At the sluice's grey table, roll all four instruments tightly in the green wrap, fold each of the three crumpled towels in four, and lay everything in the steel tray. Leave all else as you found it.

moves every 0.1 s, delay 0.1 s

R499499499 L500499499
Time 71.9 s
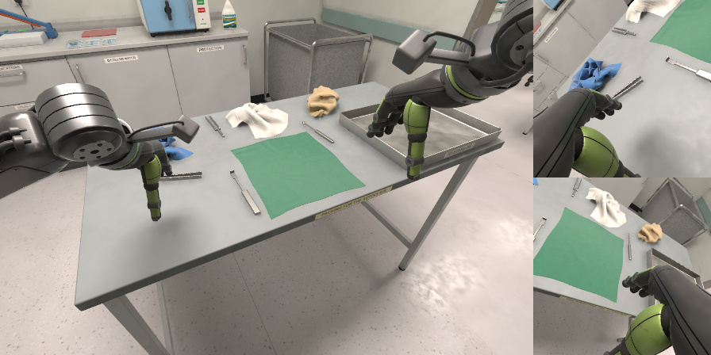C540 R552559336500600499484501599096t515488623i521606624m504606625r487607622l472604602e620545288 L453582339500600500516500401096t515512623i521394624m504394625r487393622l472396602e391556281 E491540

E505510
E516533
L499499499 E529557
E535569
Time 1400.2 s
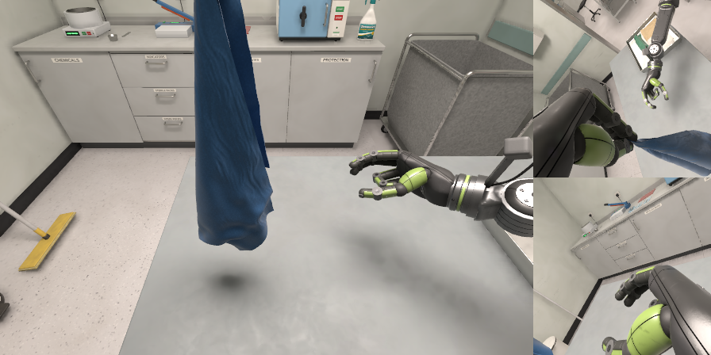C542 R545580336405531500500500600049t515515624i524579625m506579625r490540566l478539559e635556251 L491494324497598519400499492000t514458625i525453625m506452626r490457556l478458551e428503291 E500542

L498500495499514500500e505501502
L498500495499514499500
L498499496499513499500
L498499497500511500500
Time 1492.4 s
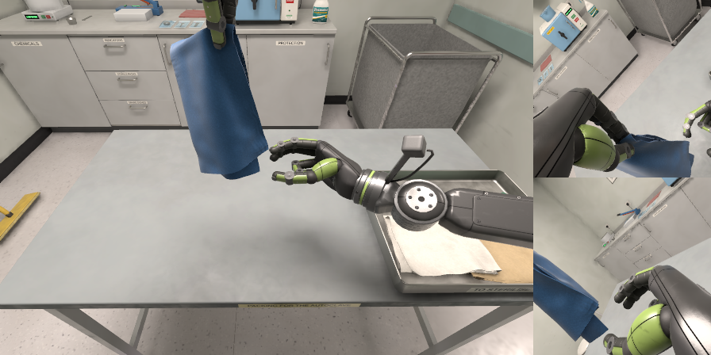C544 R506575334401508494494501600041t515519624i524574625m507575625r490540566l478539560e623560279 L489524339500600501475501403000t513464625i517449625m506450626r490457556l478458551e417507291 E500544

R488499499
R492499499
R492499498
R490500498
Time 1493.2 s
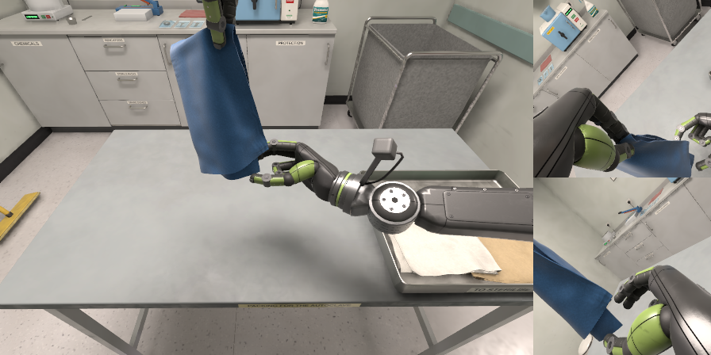C544 R498576333401509494494501600041t515519624i524574625m507575625r490540566l478539560e616558287 L489524339500600501475501403000t513464625i517449625m506450626r490457556l478458551e417507291 E500544

R498499499
hold
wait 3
Rt500505500i500496500m500495500
hold
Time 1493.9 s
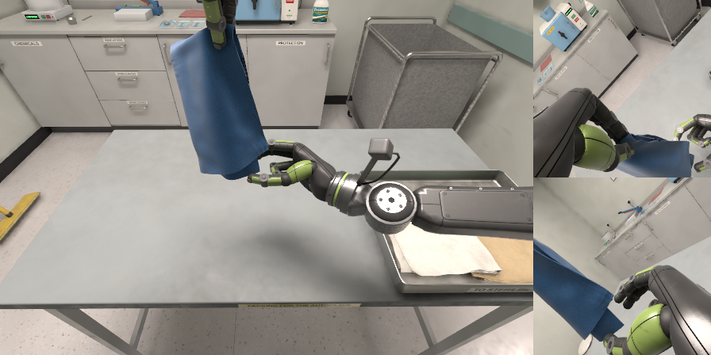C544 R497576333401509494494500600041t515519624i524574625m507575625r490540566l478539560e616558288 L489524339500600501475501403000t513464625i517449625m506450626r490457556l478458551e417507291 E500544

Ri500496500m500495500
Rt500503500i500496500m500495500
Rt500503500m500495500
Rt500503500i500496500m500495500
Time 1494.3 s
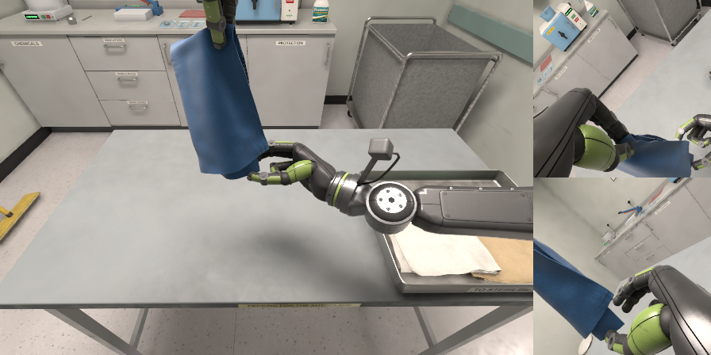C544 R497576333401509494494500600029t515524624i524569625m507568625r490540566l478539560e616558288 L489524339500600501475501403000t513464625i517449625m506450626r490457556l478458551e417507291 E500544

Rt500504500i500496500m500495500
Rm500495500
Rt500504500i500496500m500495500
Rt500504500i500496500m500495500
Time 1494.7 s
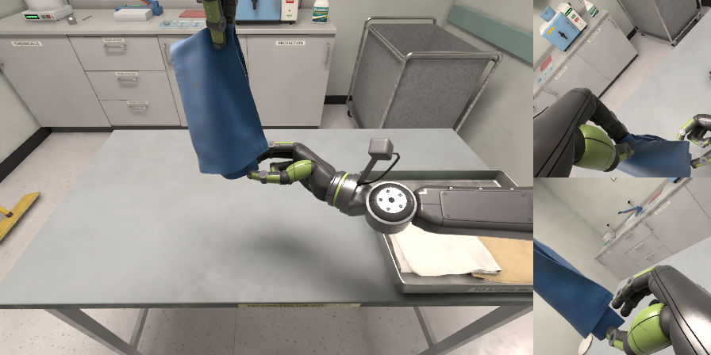C544 R497576333401509494494500600020t515528624i524565625m506561625r490540566l478539560e616558288 L489524339500600501475501403000t513464625i517449625m506450626r490457556l478458551e417507291 E500544

Rt500504500i500496500m500495500
Rt500504500i500496500m500495500
Rt500504500i500496500m500495500
Rt499504500i500496500m500494500
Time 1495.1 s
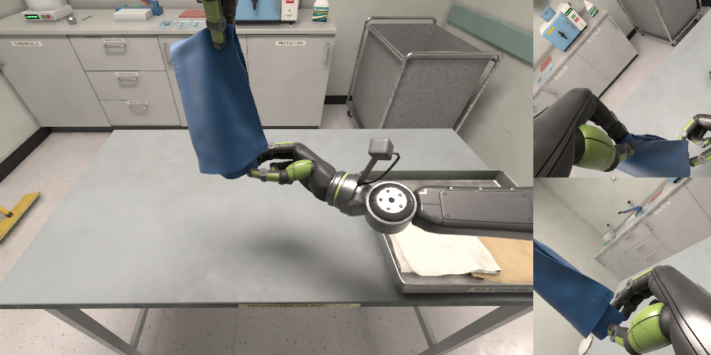C544 R497576333401509494494500600010t516533624i524560625m507555626r490540566l478539560e616558288 L489524339500600501475501403000t513464625i517449625m506450626r490457556l478458551e417507291 E500544

Rt499504500i500496500m500494500
Rt500504500i500496500m500494499
Rt500504500i500496500
Rt500505500i500495500
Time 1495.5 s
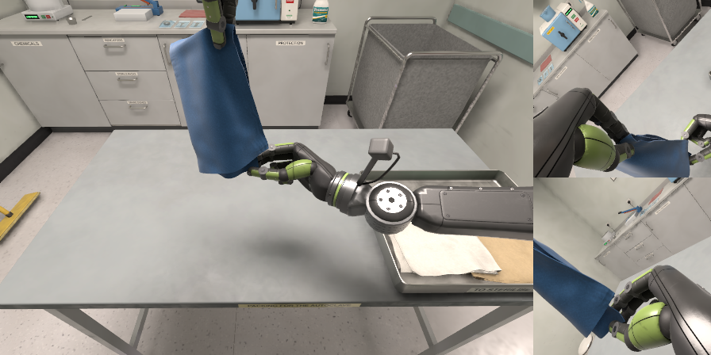C544 R497576333401509494494500600001t515536625i524555625m507550626r490540566l478539560e616558288 L489524339500600501475501403000t513464625i517449625m506450626r490457556l478458551e417507291 E500544

Rt500506500i500495500m499497499
Rt500507499i499494499
Rt500505499
Rt501517494i498493497m499491495r500500499l501501499
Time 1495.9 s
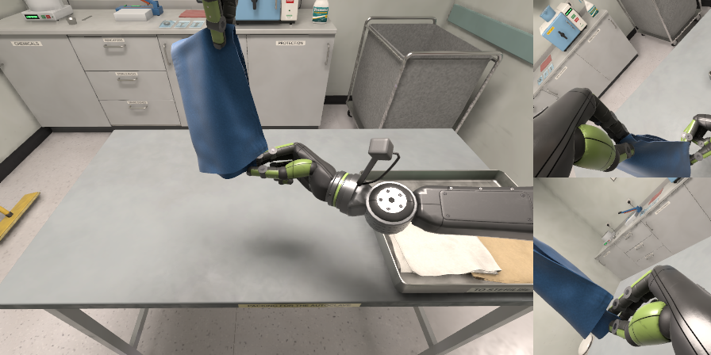C544 R497576333401509494494500600000t515537626i524551626m506550627r490540566l478539560e616558288 L489524339500600501475501403000t513464625i517449625m506450626r490457556l478458551e417507291 E500544

Rt503527489i497490495m498486492r500500497l501500497
Rt504533485i496487494m498484491
Rr500500497l501500497
Rr500500497l501501497
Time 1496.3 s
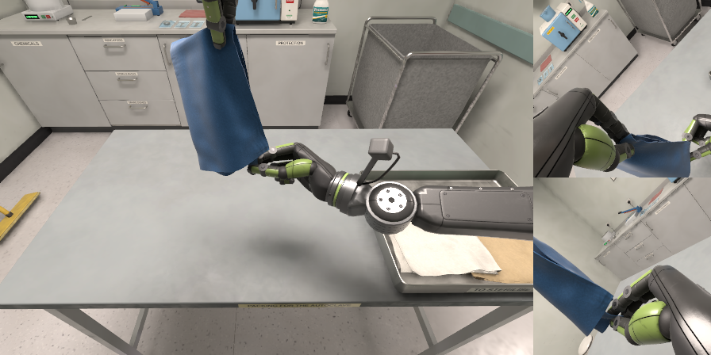C544 R497576333401509494494500600000t516543624i525550625m506544623r490540563l479539557e616558288 L489524339500600501475501403000t513464625i517449625m506450626r490457556l478458551e417507291 E500544

hold
Rt502524488r500500497l500500498
Rr500501497l500500498
Rl500500498
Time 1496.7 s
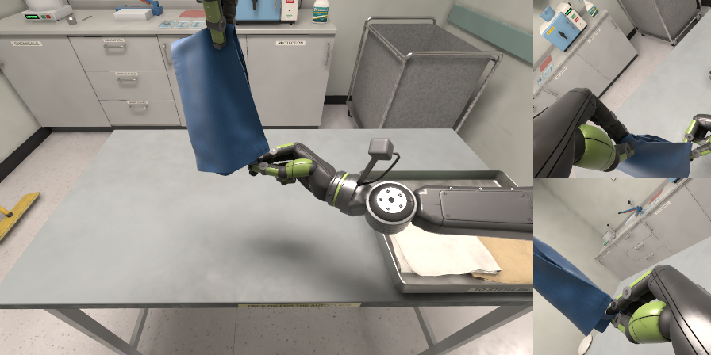C544 R497576333401509494494500600000t517546623i526550625m506542623r490540560l479540554e616558288 L489524339500600501475501403000t513464625i517449625m506450626r490457556l478458551e417507291 E500544

Rr500501498l500501498
Rr500501498
Rl500501499
Rr499501499l500501499
Rr499501499
Rl500501499
Rr500502499
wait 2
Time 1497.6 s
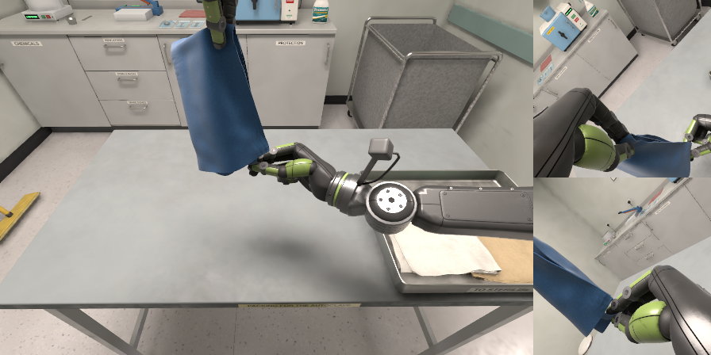C544 R497576333401509494494500600000t517547623i527550625m506541622r490543556l478542551e616558288 L489524339500600501475501403000t513464625i517449625m506450626r490457556l478458551e417507291 E500544

R502496499501500499500
R505492499501500498500
R510487500500500495500
R514483501500500493500e508461490 L499499498499500499500
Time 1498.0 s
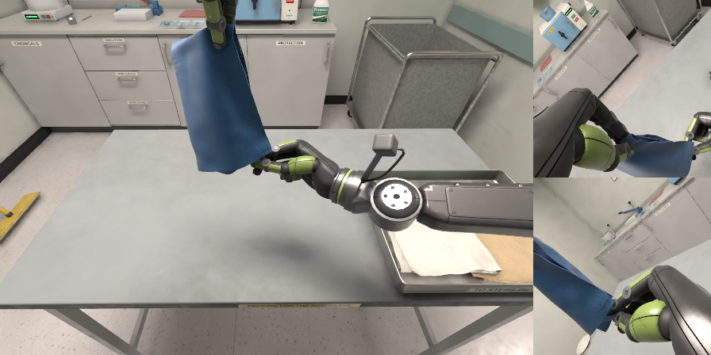C544 R499574333401511494494500600000t516549622i527550625m505539621r490543556l478542551e616556287 L489524339500600501475501403000t513464625i517449625m506450626r490457556l478458551e417507291 E500544

R518479501501500491500e506453486
R520476502501500490500e505450481 L499499499500500498500
R521475502500500490500e503450477 L499499499
R521474502501500490500e501453475 L499499499500500499500
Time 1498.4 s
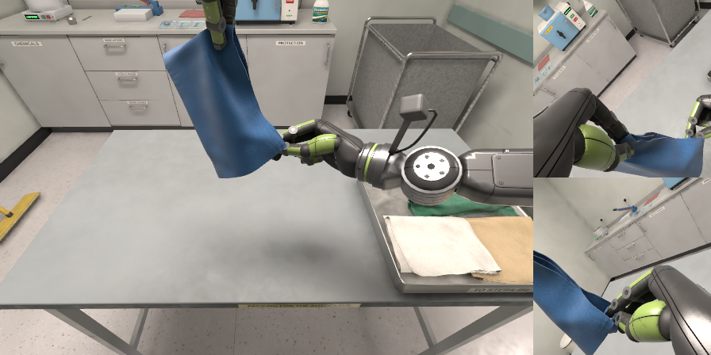C544 R507566335403524494494500600000t516550622i527550625m505539621r490543556l478542551e619537281 L489524339502600500475500403000t513464625i517449625m506450626r490457556l478458551e416507291 E500544

R521473502501500489500e499458474 L499499499499500499500
R521473502501500489500e498463473 L499499499499500498500
R519473502501500489500
R517473502501500489500 L499499498500500498500
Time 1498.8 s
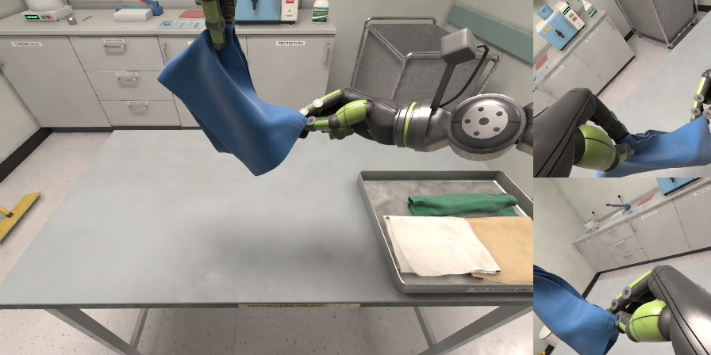C544 R517557336408540495494500600000t516550622i527550625m505539621r490543556l478542551e619519270 L489524339504600499475500403000t513464625i517449625m506450626r490457556l478458551e416508291 E500544

R514470501501500489500e495478480 L498498499500500498500
R510468500500501489500e495482484 L498497499500500498500
R507467500500501488500e494485488 L498497499499500497500
R506466501501501488500e494488492 L497497499499500497500
